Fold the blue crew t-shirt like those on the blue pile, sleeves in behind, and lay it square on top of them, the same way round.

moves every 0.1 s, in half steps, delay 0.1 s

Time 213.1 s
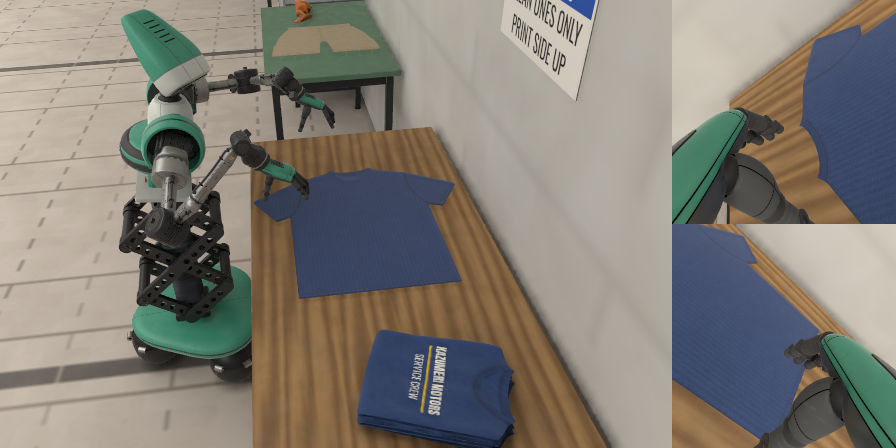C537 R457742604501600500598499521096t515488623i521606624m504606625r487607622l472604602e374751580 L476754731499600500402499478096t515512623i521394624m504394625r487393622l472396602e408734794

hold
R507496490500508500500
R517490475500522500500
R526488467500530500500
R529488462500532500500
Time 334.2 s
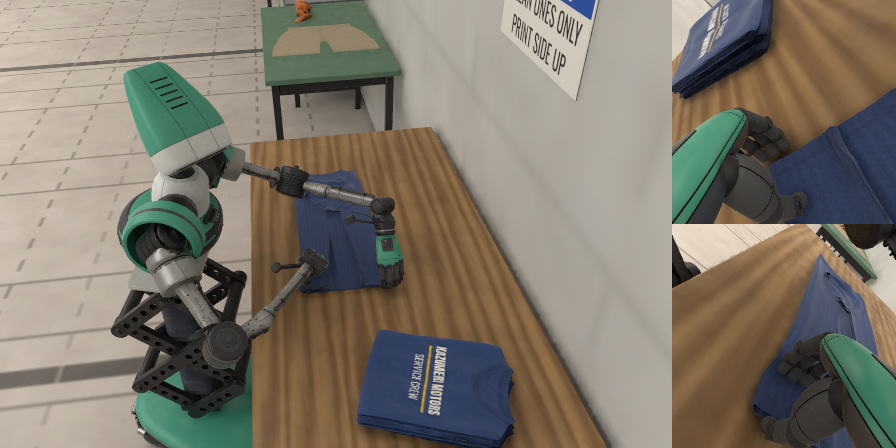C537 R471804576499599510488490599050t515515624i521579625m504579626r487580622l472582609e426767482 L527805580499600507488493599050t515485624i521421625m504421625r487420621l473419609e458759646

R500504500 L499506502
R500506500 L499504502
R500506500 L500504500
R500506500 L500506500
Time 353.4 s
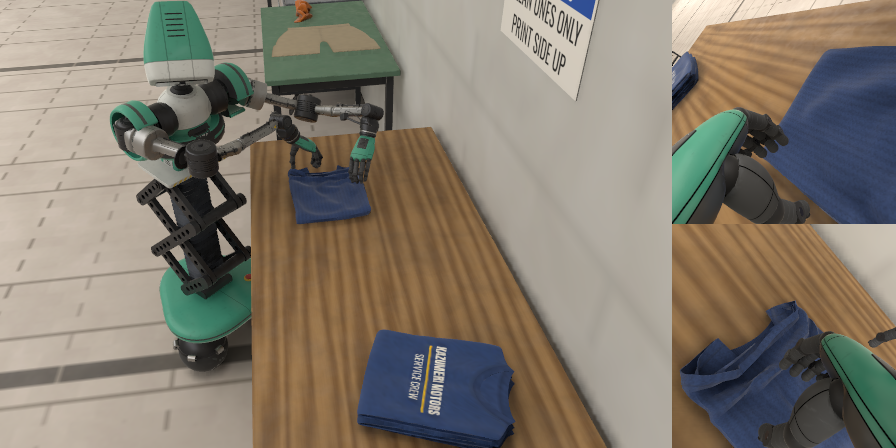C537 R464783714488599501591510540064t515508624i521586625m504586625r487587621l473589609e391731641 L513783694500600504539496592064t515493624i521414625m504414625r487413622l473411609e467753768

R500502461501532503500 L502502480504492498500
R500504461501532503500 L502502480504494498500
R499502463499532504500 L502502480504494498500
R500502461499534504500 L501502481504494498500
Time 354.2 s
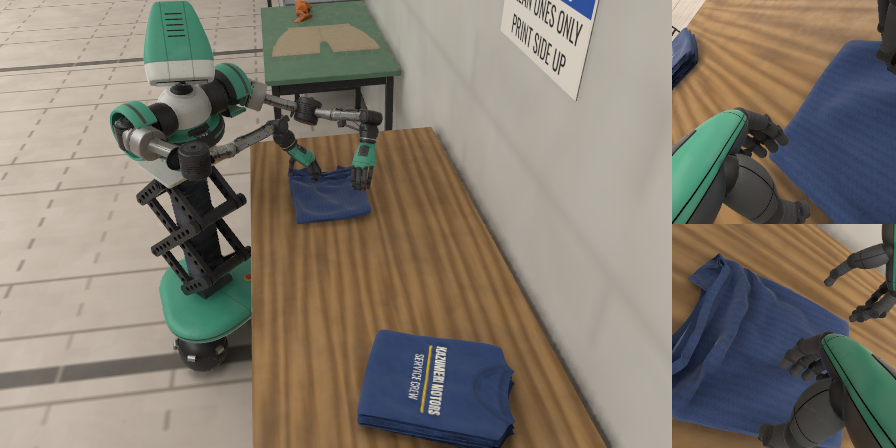C537 R464784697485598509598516491064t515508624i521586625m504586625r487587621l473589609e387729634 L514784685502599511530489595064t515493624i521414625m504414625r487413622l473411609e467752760

R497504462499534504500e494496491 L501504481506492499500
R499502463499532504500 L502502480506492499500
R500502461499532504500 L502500480504494498500
R500502461499534504500 L501502481504494498500
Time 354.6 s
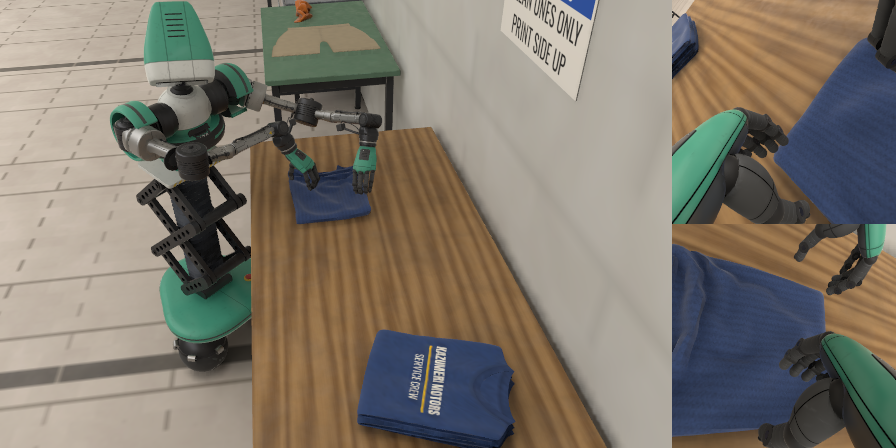C537 R464785689484598513592519467064t515508624i521586625m504586625r487587621l473589609e386728632 L514785681502599515525485596064t515493624i521414625m504414625r487413622l473411609e468751756

R499502463499534504500 L501502481504494498500
R499502463499534504500 L502502480504494498500
R498502460499532504500 L502502480504494498500
R498502460499532504500 L500502478504494498500
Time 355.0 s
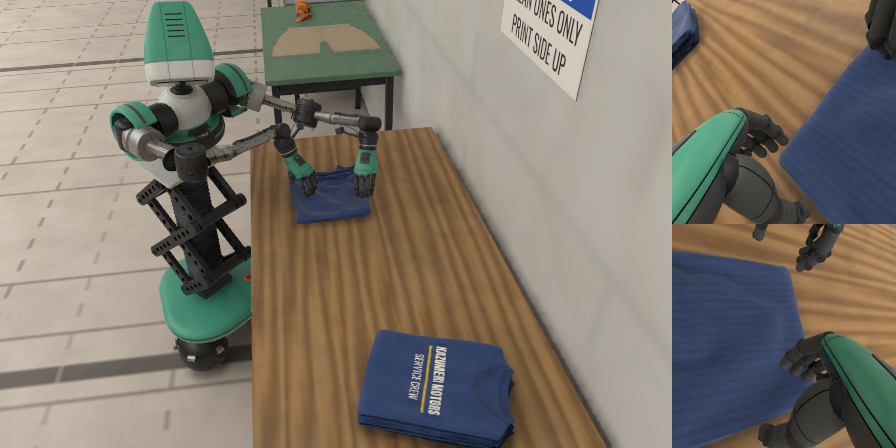C537 R463786681485597517580522445064t515508624i521586625m504586625r487587621l473589609e385729631 L515786677502598519521481596064t515493624i521414625m504414625r487413622l473411609e468750752

R499502463499534504500 L502502480504494498500
R499504463499534504500e498494499 L501502481504494498500
R499504463499532504500 L503504482506494499500
R500502461499532504500 L502502480506494499500
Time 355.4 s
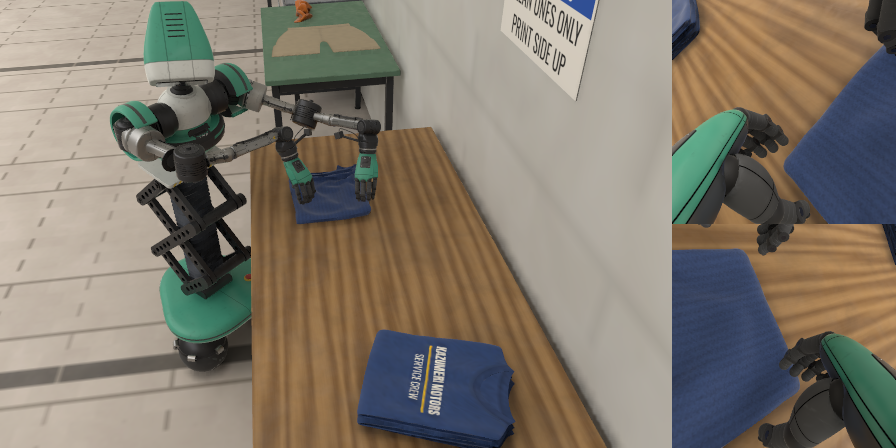C537 R463787672487597521563525427064t515508624i521586625m504586625r487587621l473589609e384729631 L516787673503597522516478596064t515493624i521414625m504414625r487413622l473411609e467748747

R499502463501532503500 L502502480504494498500
R497502462501534503500 L502504480505494496500
R497502462499534504500 L501502481504494498500
R500502466499530504500 L501502481504494498500
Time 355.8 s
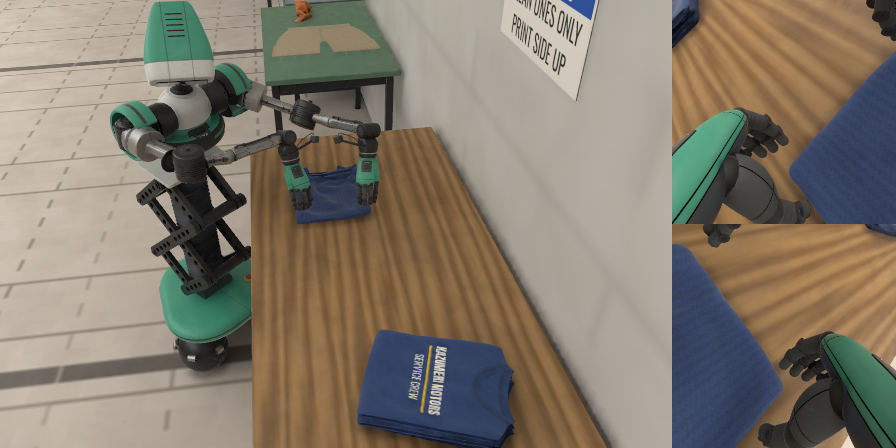C537 R463787664490596525542527413064t515508624i521586625m504586625r487587621l473589609e384729630 L516787669503597526511474596064t515493624i521414625m504414625r487413622l473411609e466746741

R499500480501518503500 L501500488
hold
hold
R500500500 L499500502
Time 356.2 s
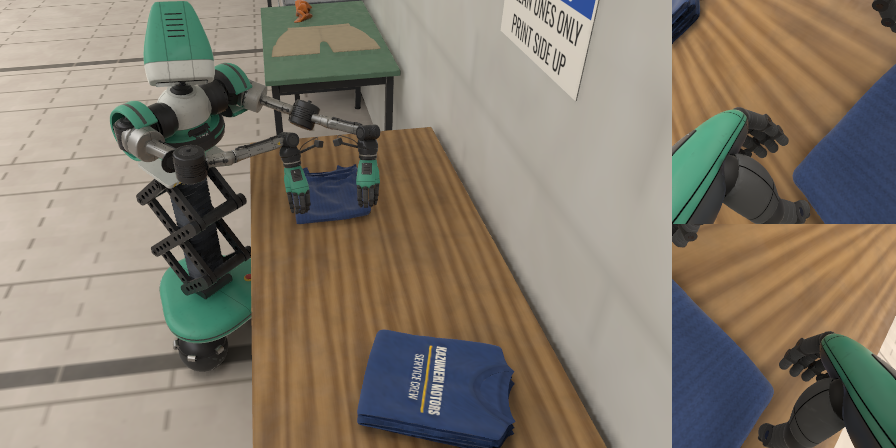C537 R463788660491596526532528409064t515508624i521586625m504586625r487587621l473589609e384730630 L516787667503596527509472596064t515493624i521414625m504414625r487413622l473411609e466745738

R500502500 L499504502
R502518501 L498518503
R504534505499502502500 L495534504500498500500
R505544506e508514513 L497544505
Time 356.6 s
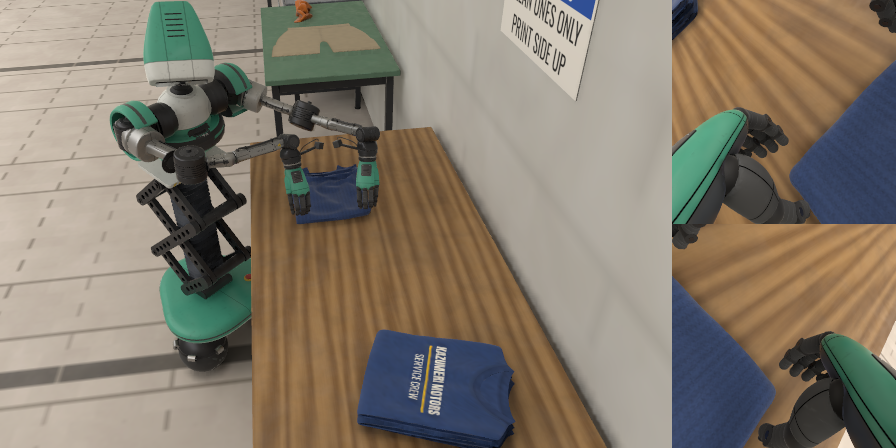C537 R463790660491596526532528409064t515508624i521586625m504586625r487587621l473589609e384730631 L516790667503596527509472596064t515493624i521414625m504414625r487413622l473411609e466746739

R507546507 L497546505
R505540506 L497540505
R503532502 L496534502
R502522501 L499524502
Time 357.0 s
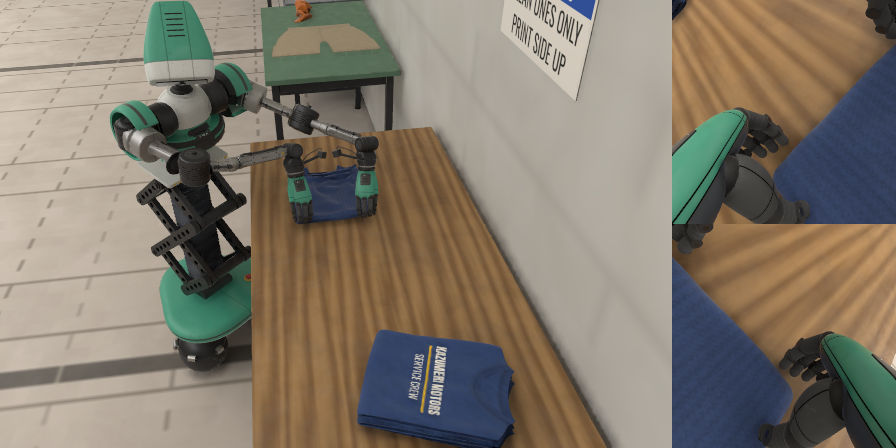C537 R465800662490596526531528409064t515508624i521586625m504586625r487587621l473589609e386734634 L515800668503596527508472596064t515493624i521414625m504414625r487413622l473411609e464750740

R500514500 L498516499
R500506500 L500506500
hold
hold
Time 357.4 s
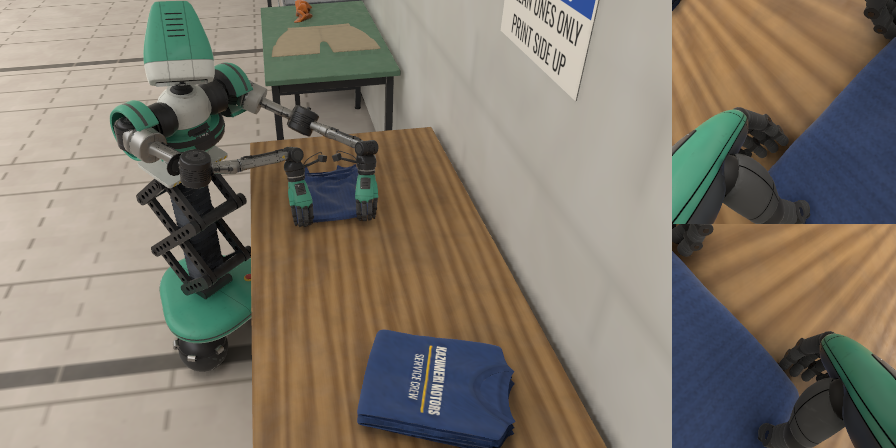C537 R465802662490596526531527409064t515508624i521586625m504586625r487587621l473589609e386736634 L515803668503596527508472596064t515493624i521414625m504414625r487413622l473411609e464752740

hold
R499500502 L500500500
R499502502 L499502502
R499502502 L499502502
R499502502 L499502502
R499504502 L500502500
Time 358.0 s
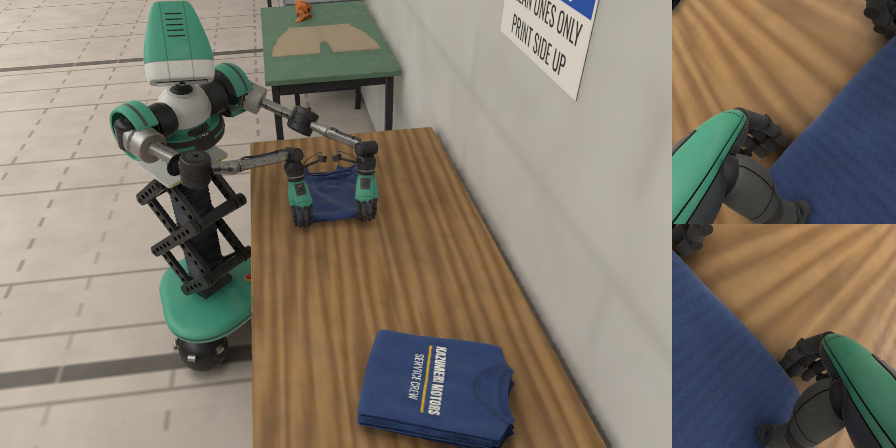C537 R465803662490596526531527409064t515508624i521586625m504586625r487587621l473589609e386736634 L515803668503596527508472596064t515493624i521414625m504414625r487413622l473411609e464752740

R499504502 L500504500
R499504502
L499504502
hold
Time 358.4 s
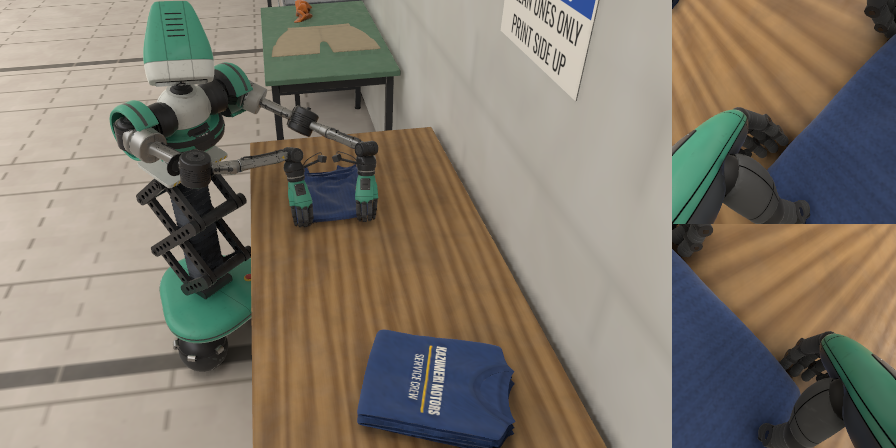C537 R465803662491596525531527409064t515508624i521586625m504586625r487587621l473589609e386736634 L515804668503596527508473596064t515493624i521414625m504414625r487413622l473411609e464752740

hold
L502504501
hold
hold
Ri499501500
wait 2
Rt500501500i500499500r500497500l500498500 L501504503i500501500r500502500l500502500
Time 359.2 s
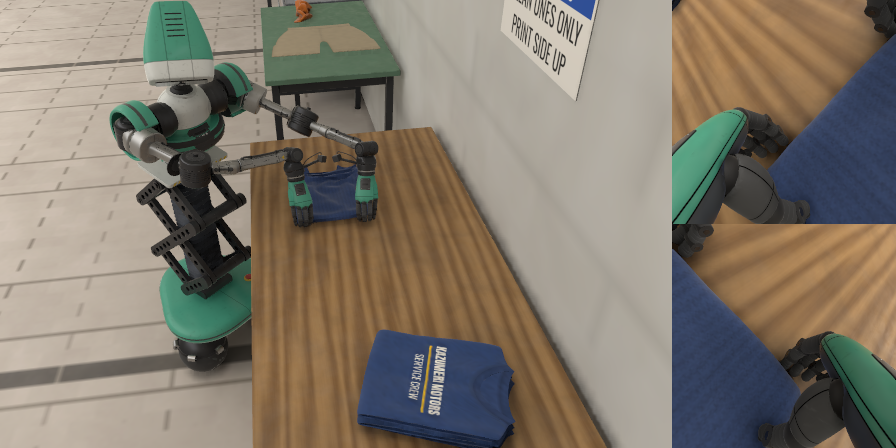C537 R465803662491596525531527409064t515507624i521587625m504586625r487587621l473589609e386736634 L515804668503596527508473596064t515493624i521414625m504414625r487413622l473411609e464752740

R499504502503498499500t500506500i500497500m500498500r500493500l500494500 L501504503504500501500t500495500i500503500m500501500r500506500l500507500
R498502503504498501500t501511500i500494500m500497500 L499504504t501489500i500506500m500503500
R498502503505500503500t501519498i500489500m500494499l500497500 L499504504506500499500t501481499i500511500m500506500r500504500
R499502504505500503500t502526496i500485499m500491499r500496500l500497500 L501504506506500499500t501482498i500511500m500507500r500504500l500503500
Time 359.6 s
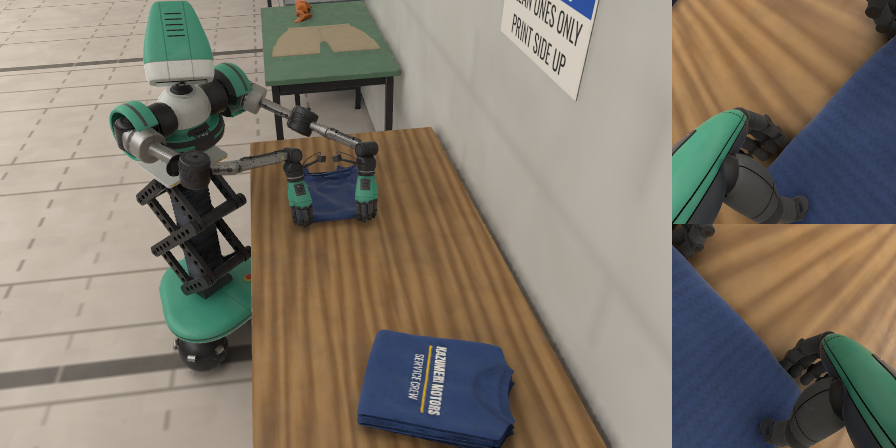C537 R465803662491596527532528409053t515515624i521583625m504584625r487581621l473583609e386737634 L515804669502596528508472596054t515486624i521417625m504416625r487419622l473417609e464752740

R499502504506500502500t501518496i500488499m500491499r500494500l500494500 L501502506507500500500t499505500i500499500m500502500r500499500l500499500
R498500503504500501500t500507498r500493500l500493500 L501500506t499510500i500497500m500502500r500501500l499500500
R499500502504500501500t499495501i500500501m500498500r500497500l500497500 L499500504504500501500t499513501l500499500
R498500503503500502500t499488503i500504501m500501501r500501500l500501500 L499502504506500499500t500502500i500499500m500503500r500502500l500502500
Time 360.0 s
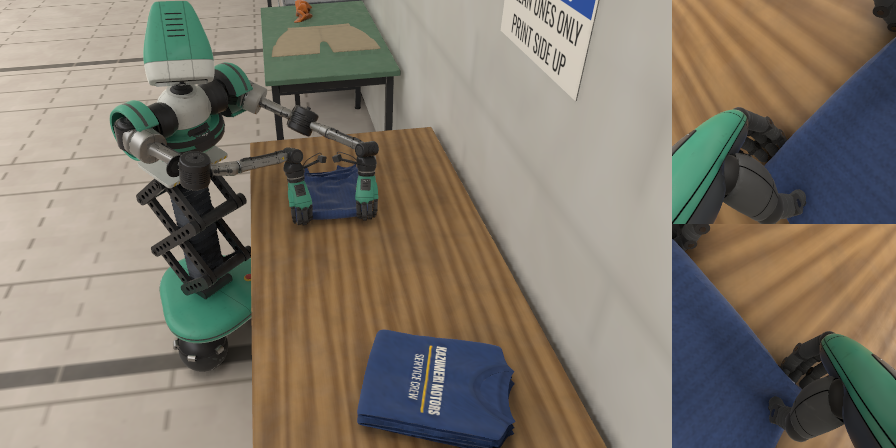C537 R464803664490595530531532411024t516534621i521570624m504575624r487575621l473576609e386737634 L515804670502595532508468594048t515485624i521422625m504421625r487420622l472418609e464751739

R498500503503500502500t499484503i500507501m500503501r500504500l500504500 L501502503506500499500t500495500i500502500m500500501r500505500l500505500
R499500504506500502500t499489502i500504500m500501501r500501500l500501500 L499504504506500499500t501487499i500506500m500501500r500505500l500506500
R499502504 L499504504t501478496i500511499m500503499r500504500
R499504504504500501500t500501500i500499500m500497500r500497500l500498500 L501502506504500501500t502471492i500516497m500508498r500504500l500504500
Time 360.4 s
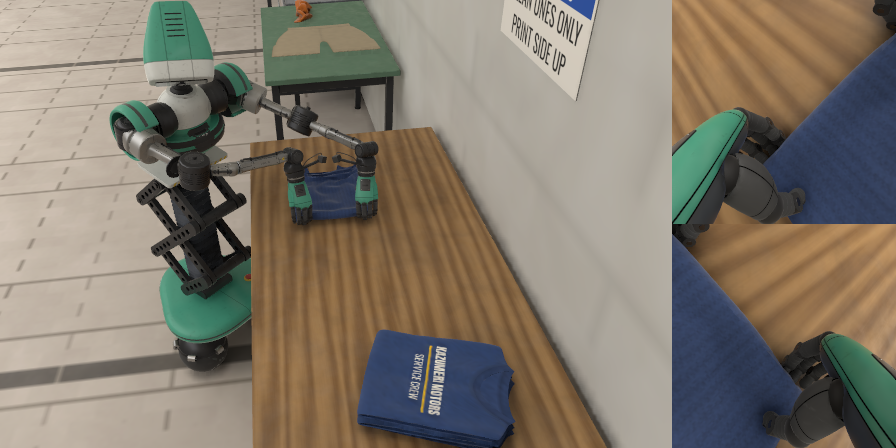C537 R464803664489594533531535412042t515519624i521575625m504577625r487577621l473579610e385738634 L515804670503594535508465593039t515478624i521425625m504422625r487425622l472423609e464750738

R498506506505500503500t500506500i500498500m500499500r500494500l500494500 L501500506506500499500t502479494m500508499r500505500l500505500
R498504506505500503500t501511498i500495499m500498499 L501500503506502499500t501491498i500507499m500507500r500506500l500506500
Rt501517496i500492499m500496499r500496500l500495500 L501502503504500501500t500502502i500502501r500506500l500506500
R498502503504500501500t502521494i500489498m500494499r500497500 L501502503504500501500t499504502m500502500
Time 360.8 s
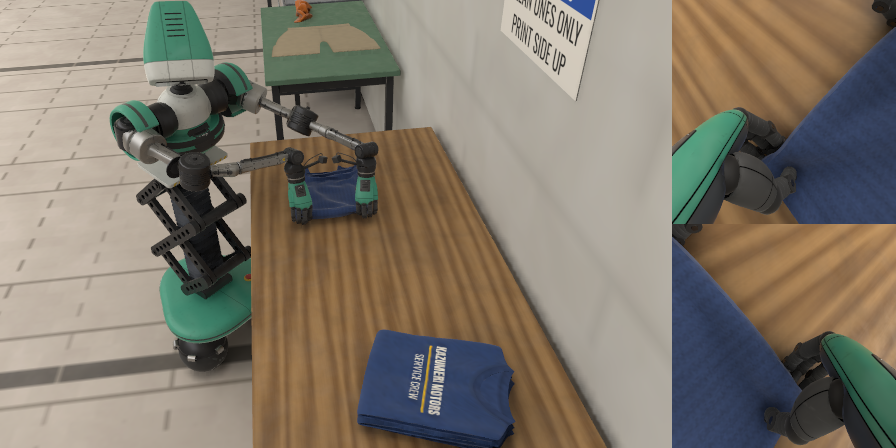C537 R464804665487592536530538413032t516526623i521571625m504574625r487571621l473573610e385738634 L515804672503592538508461592011t517459620i521436623m504431624r487431622l472429609e463750737

R498502503506500502500t501517495i500490498m500494499l500498500 L499502504506500499500t499506502i500499500m500500501r500501500l500501500
R498502503506500502500t501513496i500491498m500495499r500496500l500497500 L499500504t499510503i500497501r500499500l500499500
R498502506t500507498i500494499m500496499r500496500l500496500 L499500504503500499500t499511503i500495501r500498500l500497500
R498504506503500502500t500506499m500497500r500496500l500496500 L499502504504500501500t499507502i500499501m500502500r500500499l500499500
